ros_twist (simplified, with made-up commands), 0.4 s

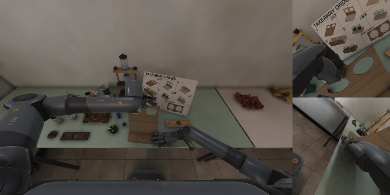R 353 -140 768, 1 21 -98, 3 98 21, 29, tips 58 103 74, 33 143 96, 6 155 99, -22 144 97. L 497 19 1033, -14 1 -99, -97 18 14, 0, tips 16 -41 123, 24 -54 124, 6 -53 124, -14 -42 57. Base. Head 0 49. Camera 128 0 1527, 66 0 -75, 0 -100 0

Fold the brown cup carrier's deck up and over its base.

right_twist: {linear: {x: -0.001, y: -0.001, z: -0.001}, angular: {x: 0.00, y: 0.00, z: 0.00}}
right_gripper: {position: 0.027}
right_thumb: {thumb_x: 0.000, thumb_y: 0.000, thumb_z: 0.000}
right_index: {index_x: 0.000, index_y: 0.002, index_z: -0.004}
right_middle: {middle_x: 0.000, middle_y: -0.005, middle_z: 0.006}
right_ring: {ring_x: -0.002, ring_y: 0.000, ring_z: 0.002}
left_twist: {linear: {x: -0.113, y: 0.004, z: 0.022}, angular: {x: -0.03, y: -0.62, z: 0.00}}
left_gripper: {position: 0.000}
left_thumb: {thumb_x: 0.000, thumb_y: 0.000, thumb_z: 0.000}
left_index: {index_x: 0.000, index_y: 0.000, index_z: 0.000}
left_middle: {middle_x: 0.000, middle_y: 0.000, middle_z: 0.000}
left_ring: {ring_x: 0.000, ring_y: 0.000, ring_z: 0.000}
cmd_vel: {linear: {x: 0.000, y: 0.000}, angular: {z: 0.000}}
head: {pan: 0.00, tilt: 0.00}
